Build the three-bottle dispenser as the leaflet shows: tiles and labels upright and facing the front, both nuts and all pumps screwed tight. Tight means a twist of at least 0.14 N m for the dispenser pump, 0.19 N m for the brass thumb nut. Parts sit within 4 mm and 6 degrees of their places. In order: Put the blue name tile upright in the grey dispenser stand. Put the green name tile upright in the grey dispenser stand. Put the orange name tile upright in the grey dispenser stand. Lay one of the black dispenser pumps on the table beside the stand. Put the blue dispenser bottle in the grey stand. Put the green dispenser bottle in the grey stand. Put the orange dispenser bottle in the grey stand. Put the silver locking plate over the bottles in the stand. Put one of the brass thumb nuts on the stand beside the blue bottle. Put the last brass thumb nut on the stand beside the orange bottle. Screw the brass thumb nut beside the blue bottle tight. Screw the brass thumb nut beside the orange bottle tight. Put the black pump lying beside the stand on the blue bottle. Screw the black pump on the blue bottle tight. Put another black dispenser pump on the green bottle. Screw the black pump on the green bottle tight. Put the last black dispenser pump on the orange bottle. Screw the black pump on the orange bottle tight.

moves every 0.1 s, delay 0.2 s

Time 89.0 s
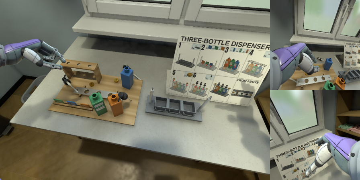C554 R606555316461573556579494561096t515488623i521606624m504606625r487607622e624504203 L438577333571571499492507401007t515469624i515438625m506456574r490459566e392570241 E503554

R520545495496496499500 L487555492497500503500
R517538495496497499500 L487554492498500503500
R512529496497498500500 L488551493498500502500
R509520497498498500500 L489545494498500502500
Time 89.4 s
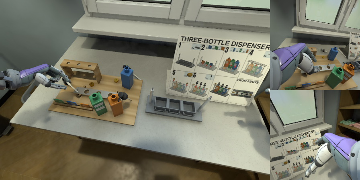C554 R614575314458576549575498566096t515488623i521606624m504606625r487607622e626508206 L432601330569573496491503400009t515470625i515436625m506456575r490459566e396577235 E503554

R505510499 L492534495498500502500
R501503500499500500500 L495521496
R500500500 L497512498
hold
